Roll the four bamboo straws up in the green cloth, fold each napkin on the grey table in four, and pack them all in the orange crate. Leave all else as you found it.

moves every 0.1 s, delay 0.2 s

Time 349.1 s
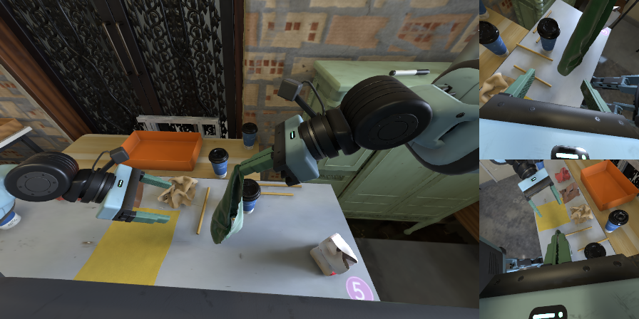C546 R502564300424564514518500598002e619531275 L455595304568571518525500403090e357548246 E503545

hold
hold
hold
hold
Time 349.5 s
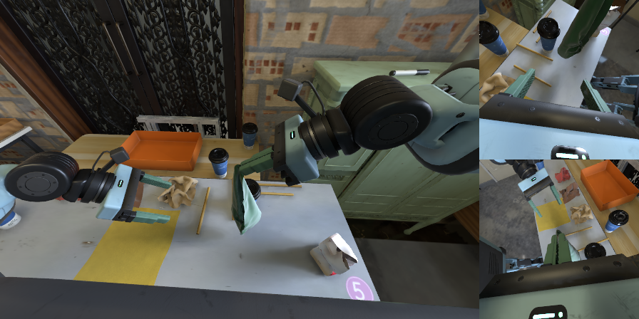C546 R502564300424564514518500598002e619531275 L455595304568571518525500403090e357548246 E503545

hold
hold
hold
hold
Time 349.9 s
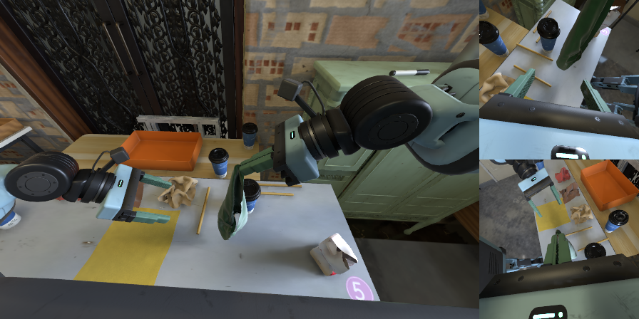C546 R502564300424564514518500598002e619531275 L455595304568571518525500403090e357548246 E503545

hold
hold
hold
hold
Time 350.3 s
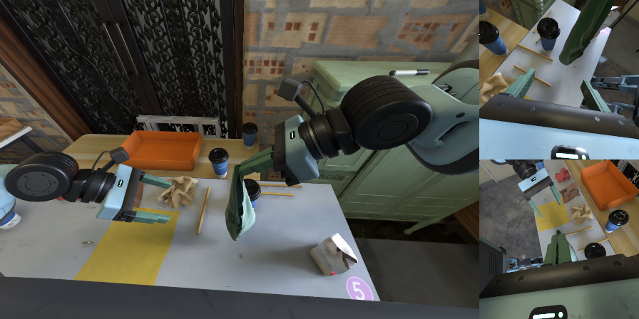C546 R502564300424564514518500598002e619531275 L455595304568571518525500403090e357548246 E503545

hold
hold
hold
hold
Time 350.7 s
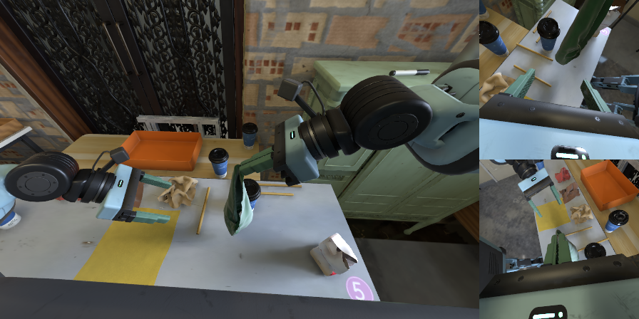C546 R502564300424564514518500598002e619531275 L455595304568571518525500403090e357548246 E503545

hold
hold
hold
hold
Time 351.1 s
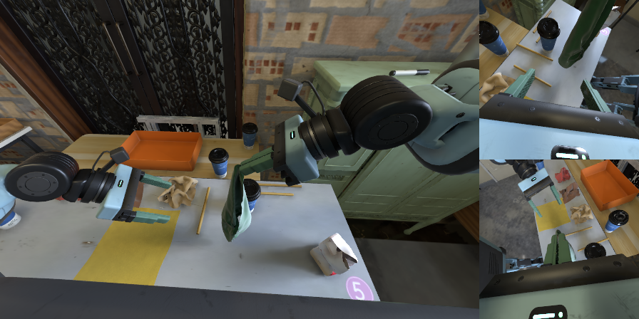C546 R502564300424564514518500598002e619531275 L455595304568571518525500403090e357548246 E503545

hold
hold
hold
hold
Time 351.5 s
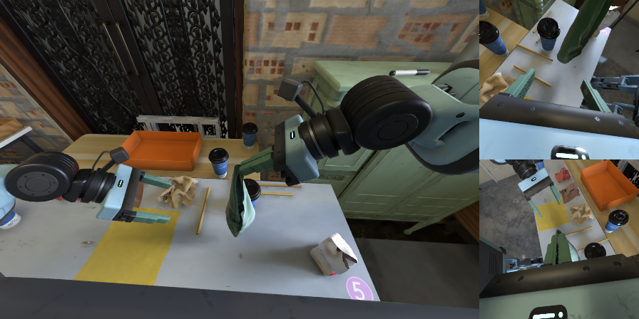C546 R502564300424564514518500598002e619531275 L455595304568571518525500403090e357548246 E503545

hold
hold
hold
hold
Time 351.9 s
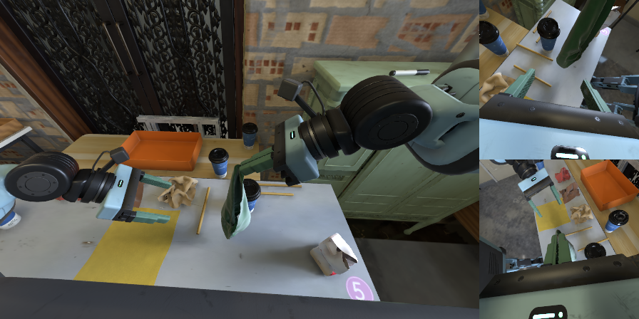C546 R502564300424564514518500598002e619531275 L455595304568571518525500403090e357548246 E503545

hold
hold
hold
hold
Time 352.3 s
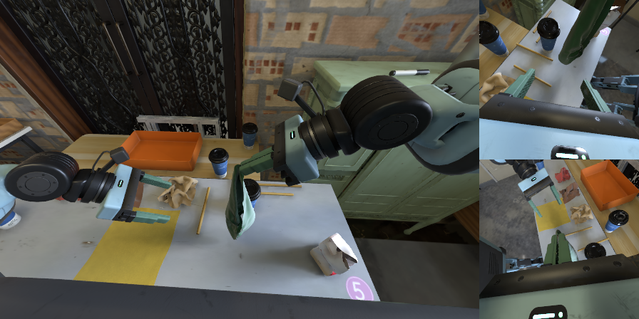C546 R502564300424564514518500598002e619531275 L455595304568571518525500403090e357548246 E503545

hold
hold
hold
hold
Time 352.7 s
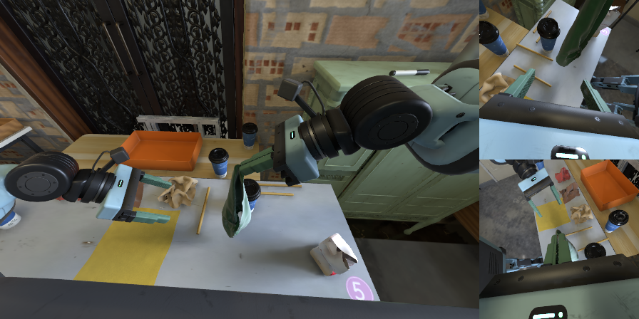C546 R502564300424564514518500598002e619531275 L455595304568571518525500403090e357548246 E503545

hold
hold
hold
hold
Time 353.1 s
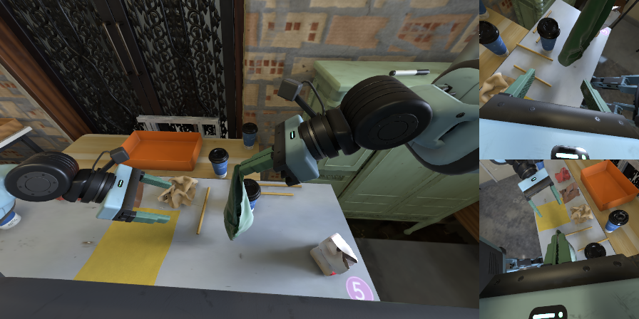C546 R502564300424564514518500598002e619531275 L455595304568571518525500403090e357548246 E503545

hold
hold
hold
hold
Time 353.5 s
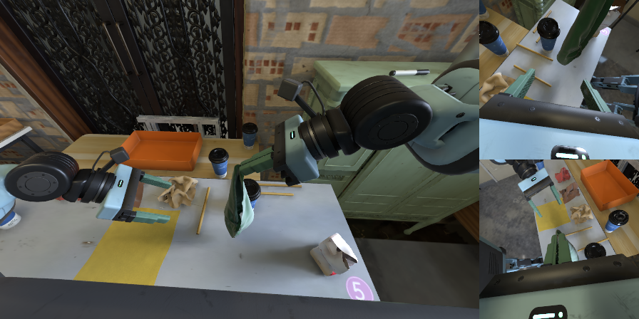C546 R502564300424564514518500598002e619531275 L455595304568571518525500403090e357548246 E503545

hold
hold
hold
hold
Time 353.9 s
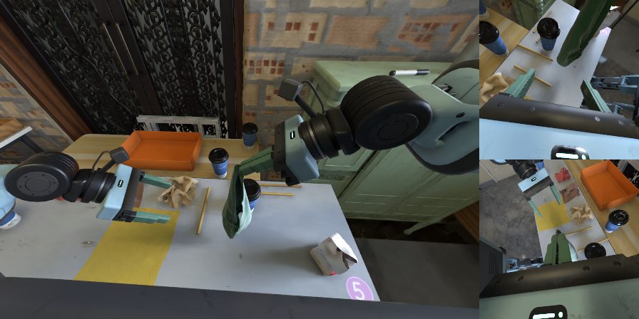C546 R502564300424564514518500598002e619531275 L455595304568571518525500403090e357548246 E503545

hold
hold
hold
hold
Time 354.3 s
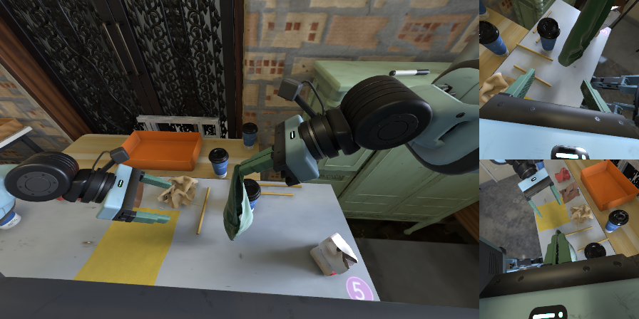C546 R502564300424564514518500598002e619531275 L455595304568571518525500403090e357548246 E503545

hold
hold
hold
hold
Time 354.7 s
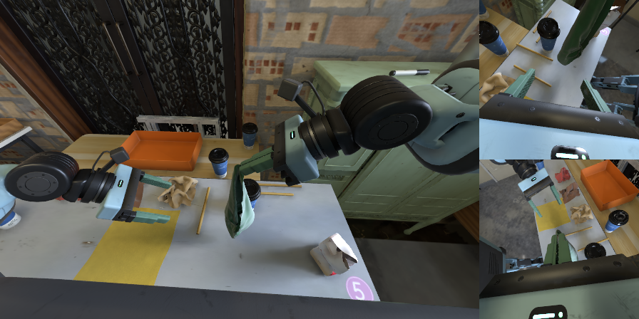C546 R502564300424564514518500598002e619531275 L455595304568571518525500403090e357548246 E503545

hold
hold
hold
hold
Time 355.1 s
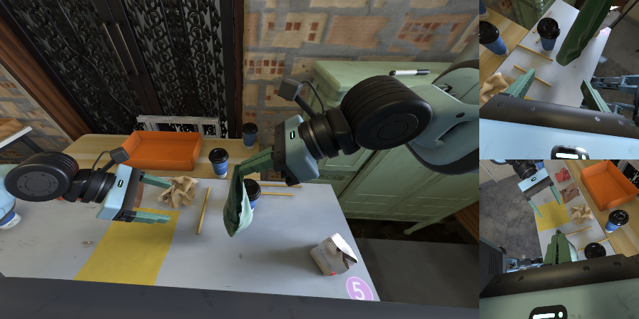C546 R502564300424564514518500598002e619531275 L455595304568571518525500403090e357548246 E503545

hold
hold
hold
hold
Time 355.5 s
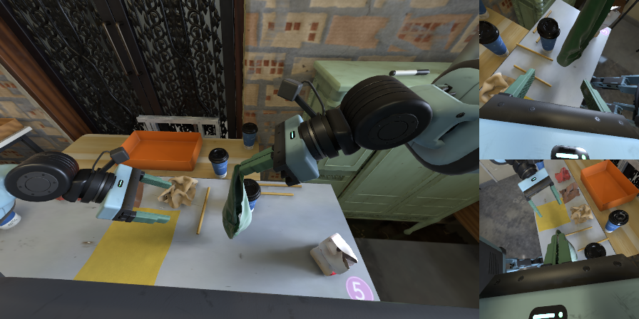C546 R502564300424564514518500598002e619531275 L455595304568571518525500403090e357548246 E503545

hold
hold
hold
hold
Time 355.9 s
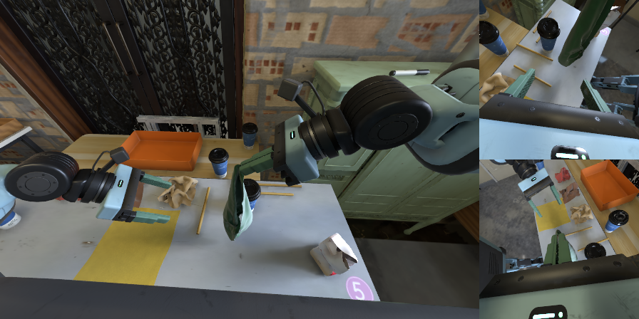C546 R502564300424564514518500598002e619531275 L455595304568571518525500403090e357548246 E503545

hold
hold
hold
hold
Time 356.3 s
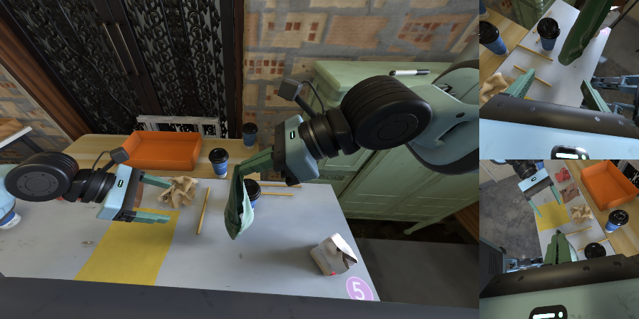C546 R502564300424564514518500598002e619531275 L455595304568571518525500403090e357548246 E503545

hold
hold
hold
hold
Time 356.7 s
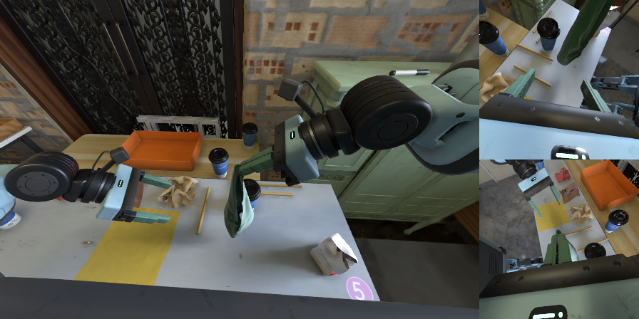C546 R502564300424564514518500598002e619531275 L455595304568571518525500403090e357548246 E503545

hold
hold
hold
hold
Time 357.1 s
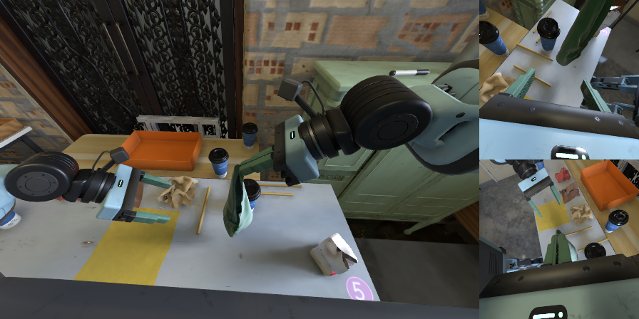C546 R502564300424564514518500598002e619531275 L455595304568571518525500403090e357548246 E503545

hold
hold
hold
hold
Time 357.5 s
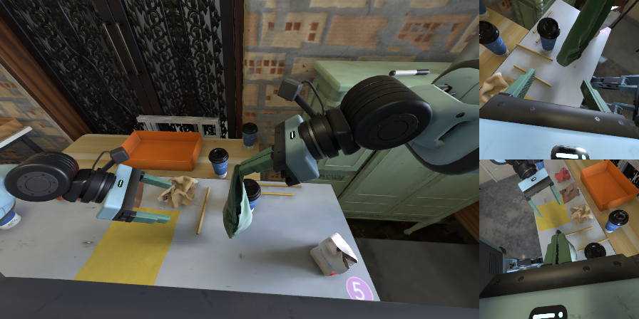C546 R502564300424564514518500598002e619531275 L455595304568571518525500403090e357548246 E503545

hold
hold
hold
hold
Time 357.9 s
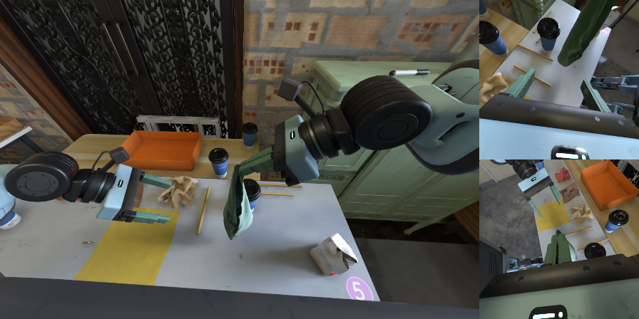C546 R502564300424564514518500598002e619531275 L455595304568571518525500403090e357548246 E503545

hold
hold
hold
hold
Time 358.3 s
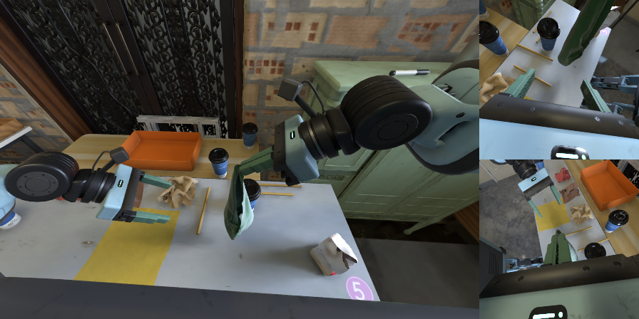C546 R502564300424564514518500598002e619531275 L455595304568571518525500403090e357548246 E503545

hold
hold
hold
hold
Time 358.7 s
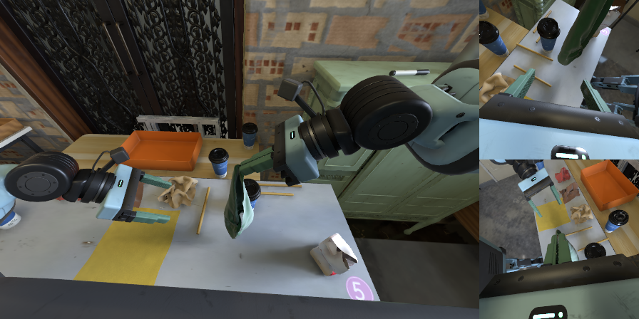C546 R502564300424564514518500598002e619531275 L455595304568571518525500403090e357548246 E503545

hold
hold
hold
hold
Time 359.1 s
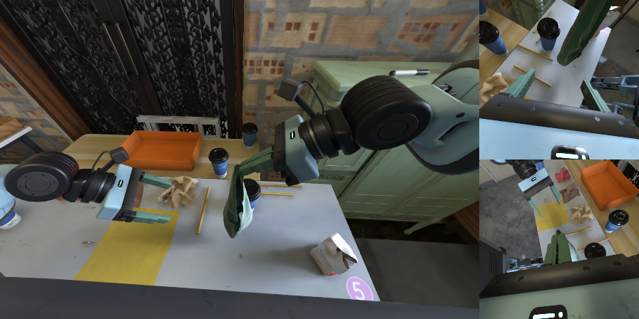C546 R502564300424564514518500598002e619531275 L455595304568571518525500403090e357548246 E503545

hold
hold
hold
hold
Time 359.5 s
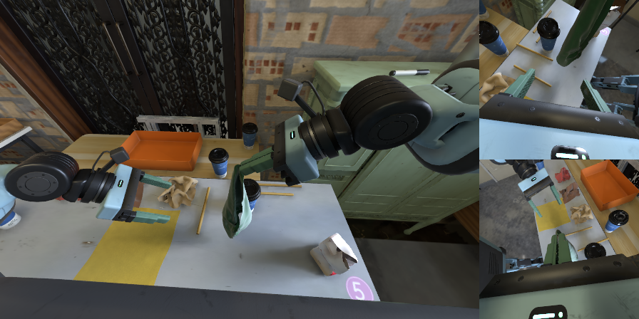C546 R502564300424564514518500598002e619531275 L455595304568571518525500403090e357548246 E503545

hold
hold
hold
hold
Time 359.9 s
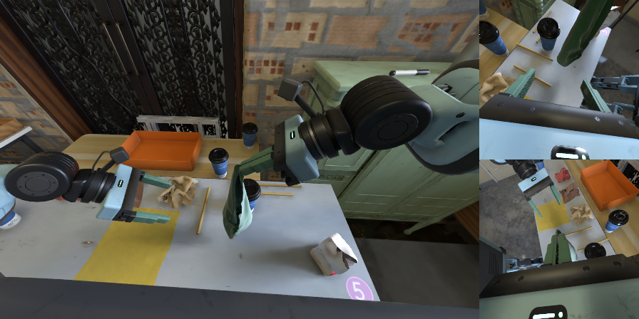C546 R502564300424564514518500598002e619531275 L455595304568571518525500403090e357548246 E503545

hold
hold
hold
hold
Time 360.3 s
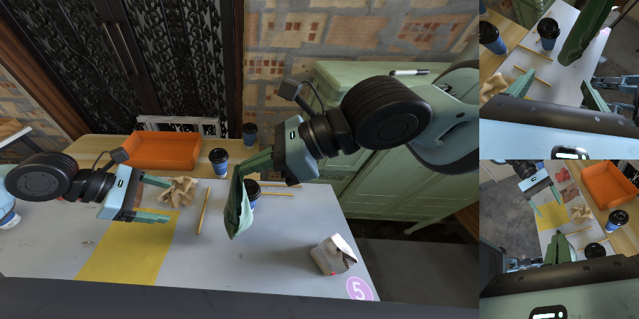C546 R502564300424564514518500598002e619531275 L455595304568571518525500403090e357548246 E503545

R497500503500502500500 L502505499500500498500
R493499505500504500500 L504511499501500497500
R491499506500505500500 L505513499501500496500
R492499506500505500500 L505512498501501496497
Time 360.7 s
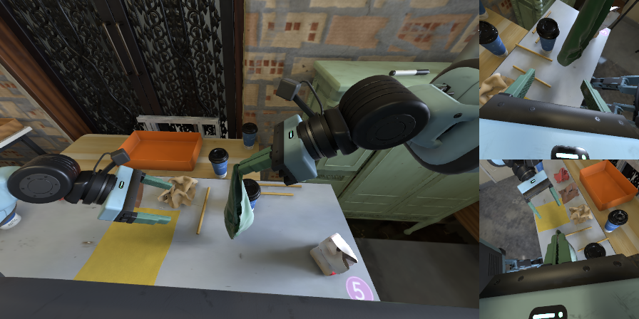C546 R501564301425564515520500598002e618530275 L455596303569570518525500403090e357549246 E503545

R493499506500505500500 L505512498501500496500
R493499505501505500500 L505512499501500496500
R492500505501505500500 L505512499501500497500
R492500506500505500500e490490504 L505511499501500497500
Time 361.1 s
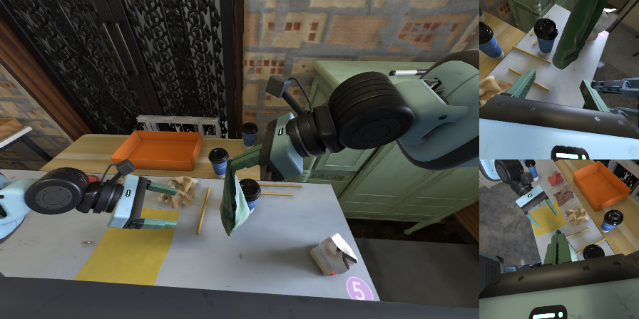C546 R498563304426564521527500596002e615528277 L458602303573565519525500403087e357550247 E503545

R492499506500505500500e489490504 L505512498501500496500
R493498506500504500500 L505512498501500496496
R493499506500504500500 L505512498501500496500
R493500506500505500500 L505512499501501496500
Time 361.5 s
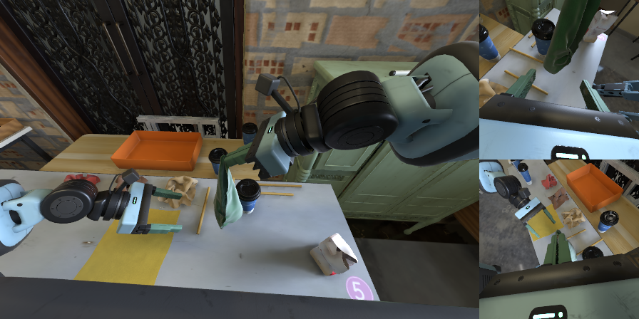C546 R495563306428564526533500594002e611524279 L459606303576561519525500403087e357552248 E503545

R492500506500505500500 L505511499501501496500
R492499506500505500500 L505511498501500496500
R492499505500505500500 L506512498501500496500e502503507
R493499505500505500500 L505512499501500497497
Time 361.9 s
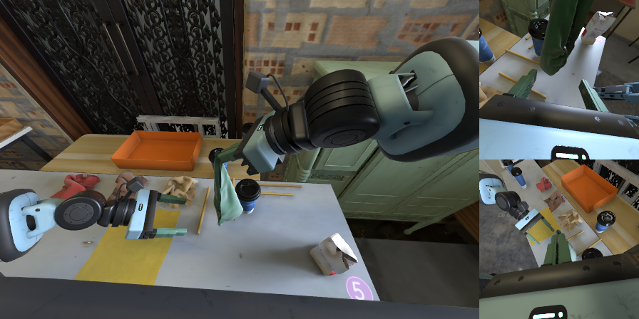C546 R491563309430564531540500591002e607523282 L462612302581556520524500403083e358555250 E503545

R493499506500504500500 L505511500501500497507
R493498506500504500500 L505510499501500497500
R495500503 L503508499500500498500
hold
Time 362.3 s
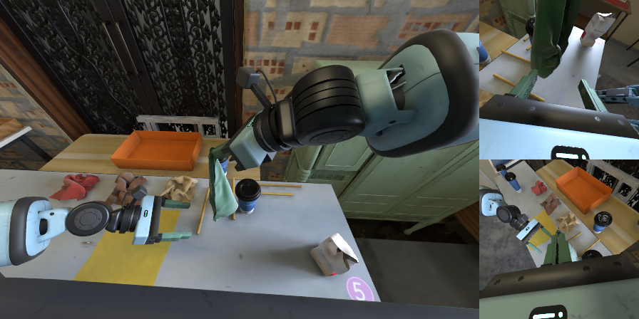C546 R488562311432564536546500589002e603521283 L465617301583551520523500403080e359556252 E503545

hold
hold
hold
hold
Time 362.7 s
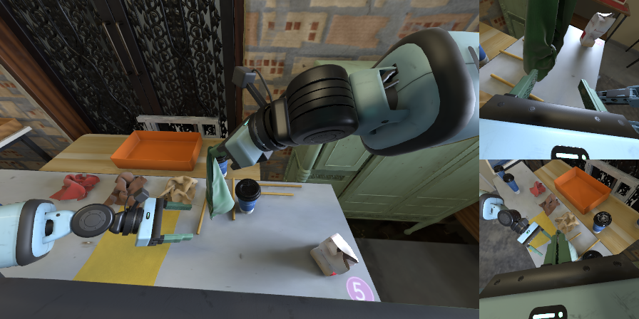C546 R487562312433564536548500588002e601521284 L465618301584550520524500403080e359558253 E503545

hold
hold
hold
hold
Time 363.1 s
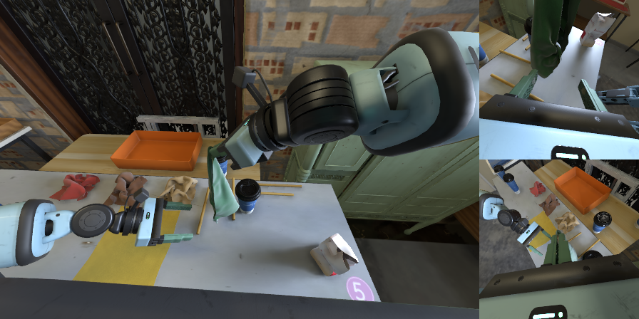C546 R487562312433564536548500588002e601521284 L465618301584550520524500403080e359558253 E503545

hold
hold
hold
hold
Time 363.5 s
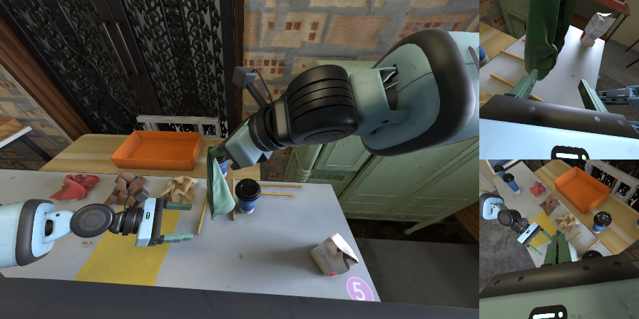C546 R487562312433564536548500588002e601521284 L465618301584550520524500403080e359558253 E503545

hold
hold
hold
hold
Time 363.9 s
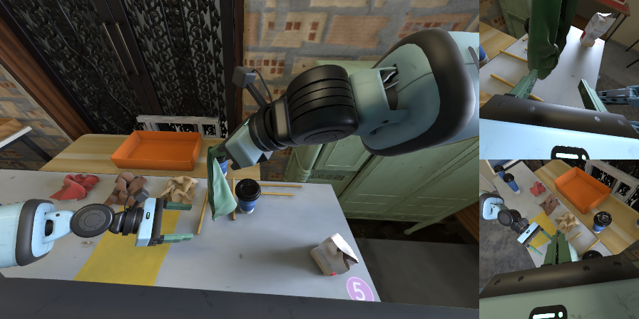C546 R487562312433564536548500588002e601521284 L465618301584550520524500403080e359558253 E503545

hold
hold
hold
hold
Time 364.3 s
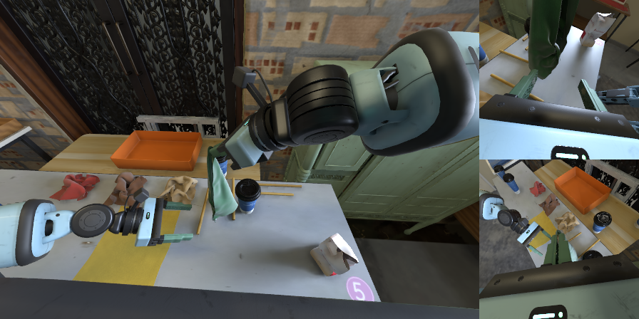C546 R487562312433564536548500588002e601521284 L465618301584550520524500403080e359558253 E503545

hold
hold
hold
hold
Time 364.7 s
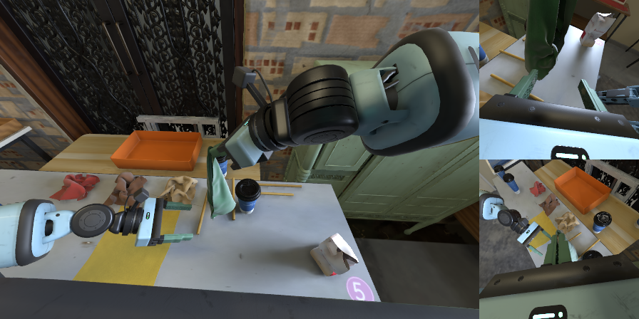C546 R487562312433564536548500588002e601521284 L465618301584550520524500403080e359558253 E503545

hold
hold
hold
hold
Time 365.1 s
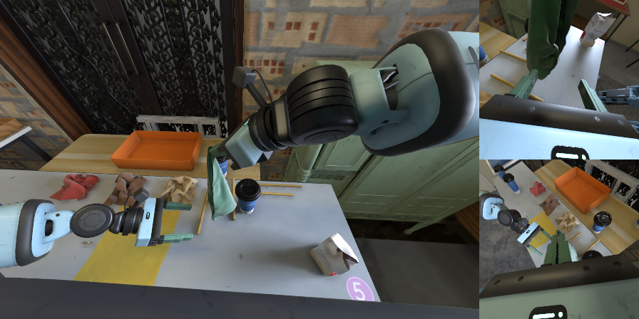C546 R487562312433564536548500588002e601521284 L465618301584550520524500403080e359558253 E503545

hold
hold
hold
L506495501500503499484
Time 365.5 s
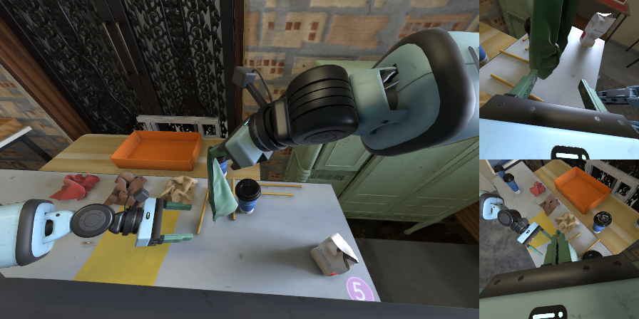C546 R487562312433564536548500588002e601521284 L465618301584550520524500403080e359558253 E503545

L512490502500505499469
L515489503500506499500
L515489503501506499468
L514489503501506499500
